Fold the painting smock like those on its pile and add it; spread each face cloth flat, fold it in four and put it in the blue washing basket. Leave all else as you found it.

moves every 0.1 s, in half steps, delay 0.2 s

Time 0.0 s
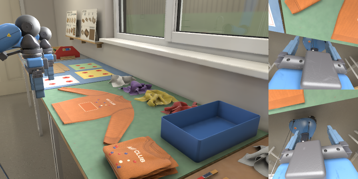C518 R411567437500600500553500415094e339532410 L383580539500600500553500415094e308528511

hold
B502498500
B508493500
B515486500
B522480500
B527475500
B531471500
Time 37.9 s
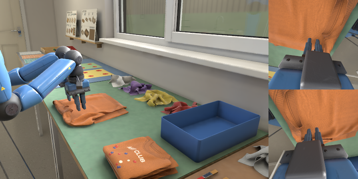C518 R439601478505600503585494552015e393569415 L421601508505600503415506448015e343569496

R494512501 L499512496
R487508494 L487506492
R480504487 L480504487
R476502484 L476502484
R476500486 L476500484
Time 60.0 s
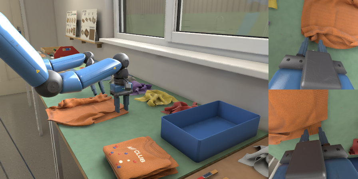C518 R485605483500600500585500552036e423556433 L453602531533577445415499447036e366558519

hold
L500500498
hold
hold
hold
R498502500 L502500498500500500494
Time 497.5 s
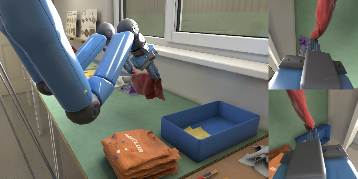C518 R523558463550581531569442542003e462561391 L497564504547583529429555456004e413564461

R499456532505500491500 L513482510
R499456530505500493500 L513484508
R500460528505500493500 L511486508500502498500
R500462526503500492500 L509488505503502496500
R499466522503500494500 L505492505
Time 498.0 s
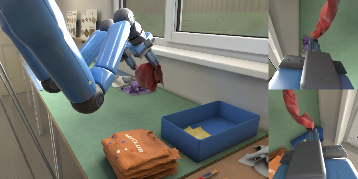C518 R522545472556575535564434540003e464556399 L501559506549582531431557457004e417563463

R499468518503500494500 L502494502500500498510
R500472514503500494500 L500498502
R498474512503500496500 L497502504500500500523
R498476510503500496500 L493506503
R499478508 L491508503500500500531
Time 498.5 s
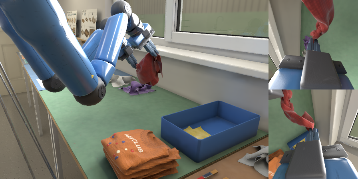C518 R522537477560572536561430538003e464553405 L502557507550581531431559457004e418562464

R499484506502500498500 L491508505
R499488504 L489508506
L479512503500498500500
L469516501498496500500
R500498500 L456520497494494501500
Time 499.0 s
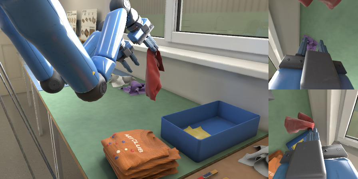C518 R522532480561570538559428537003e465550408 L499560509550581531431559457040e415563463

L444524494492492501500
L438526493492490501500
L436526492492488501500
L438524493492490501500
R500500500 L445522492492490501500
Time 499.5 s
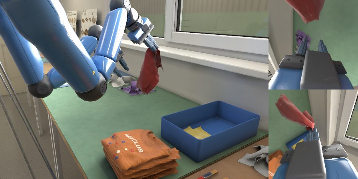C518 R522532480561570538559428537003e465550408 L485566508548583529435556449040e405567459

L458516494494492501500
L475510494
L488504498
L496502499
L500500500500498500500
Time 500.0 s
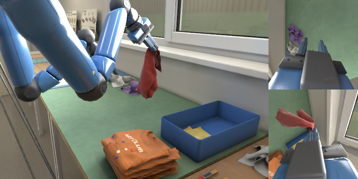C518 R522532480561570538559428537003e465550408 L474571506545585528438553442040e394569454

hold
hold
hold
hold
hold
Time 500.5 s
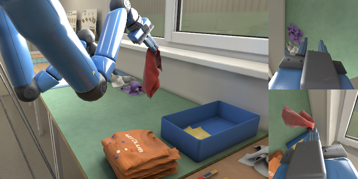C518 R522532480561570538559428537003e465550408 L474571506545585529439553441040e394569454

hold
hold
hold
hold
hold
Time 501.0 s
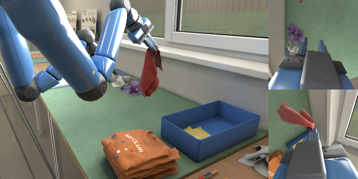C518 R522532480561570538559428537003e465550408 L474571506545585528439553441040e394569454

hold
hold
hold
hold
hold
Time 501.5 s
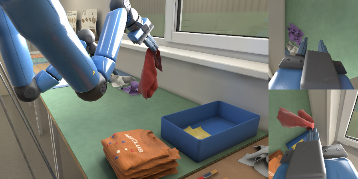C518 R522532480561570538559428537003e465550408 L474571506545585528439553441040e394569454

hold
hold
hold
hold
hold
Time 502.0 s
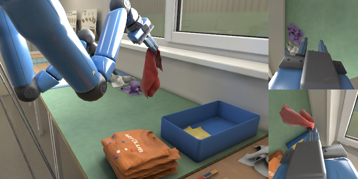C518 R522532480561570538559428537003e465550408 L474571506545585528439553441040e394569454

hold
hold
hold
hold
hold
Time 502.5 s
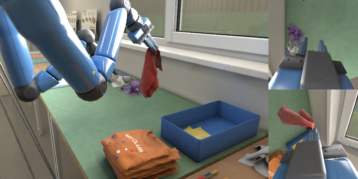C518 R522532480561570538559428537003e465550408 L474571506545585528439553441040e394569454

hold
hold
hold
hold
hold
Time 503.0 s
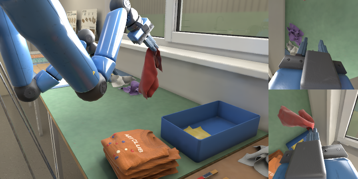C518 R522532480561570538559428537003e465550408 L474571506545585528439553441040e394569454

hold
hold
hold
hold
hold
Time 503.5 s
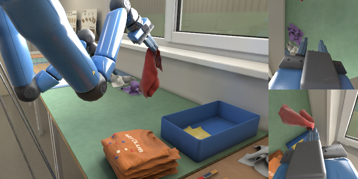C518 R522532480561570538559428537003e465550408 L474571506545585528439553441040e394569454

hold
hold
hold
hold
hold
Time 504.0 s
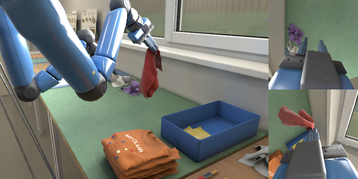C518 R522532480561570538559428537003e465550408 L474571506545585528439553441040e394569454

hold
hold
hold
R500500500502502500500 L500500498498498500500
R500500502506506503500 L500502498496496499500
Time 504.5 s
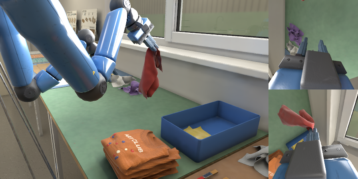C518 R522532480561570538559428537003e465550408 L474571506545585528439553441040e394569454

R498500502508508503500 L501502496496496499500
R500498502507510505500 L501504496494494497500
R499498504509512505500 L501504494494492497497
R499498504513514508500 L503504494492490497500
R499500504515516508500 L503506492492490497500
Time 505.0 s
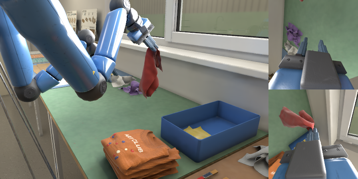C518 R522532480561570537564429528003e465550408 L474572505545585527442551436040e394569454

R499500504515518510500 L503506492490488497500
R499500506515518510500 L503506490488488496500
R499500506517520511500 L503508490488486496500
R499500506519522511500 L503508490489486494500
R499498506520524513500 L504508488489484494500
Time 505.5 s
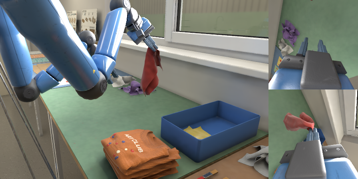C518 R522532482561570537573432507003e465549409 L475574503545586524451546426037e393569453

R499498508520524513500 L504508488488484496500
R499498508520524513500 L504510488486484496500
R499500506522524514500 L504510488487484494497
R499500506522526514500 L504510488487482494500
R499500508522526514500 L504508488487482494500
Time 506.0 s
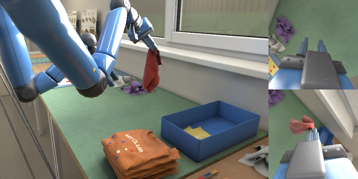C518 R522532484561571537579443477003e465548411 L476576500546586521466539415037e392569453

R499498508522526514500 L506508489487484494500
R499498506520526513500 L506510489487484494500
R499500506520526513500 L504510488486482496500
R501500508522526514500 L504508488486482496500
R501498508522524514500 L504508488487484494500
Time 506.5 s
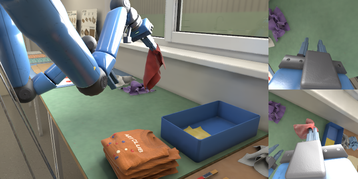C518 R522532486561571536576462448003e465547412 L478579497547586518483529406034e391569452

R499498506520524513500 L504508488487484494500
R499500506518522513500 L503508490487484494500
R499500506518522513500 L503508490489486494497
R499500504519522511500 L503508490488486496497
R499500504517520511500 L503508490488488496500
